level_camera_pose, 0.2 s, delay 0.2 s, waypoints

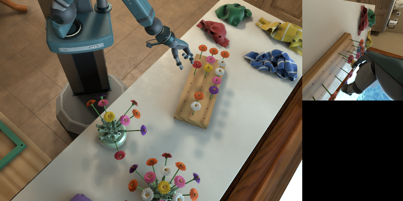R 190 991 769, 40 58 -71, 73 26 63, 40, tips 15 9 124, 15 84 126, 7 44 74. Base. Camera 1177, 2 87 50, 100 -3 0
R547748442540558429573526563040t500500500i500500500m500500500 B500500500

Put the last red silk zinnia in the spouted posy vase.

R562752452545565438581500559040i500501500
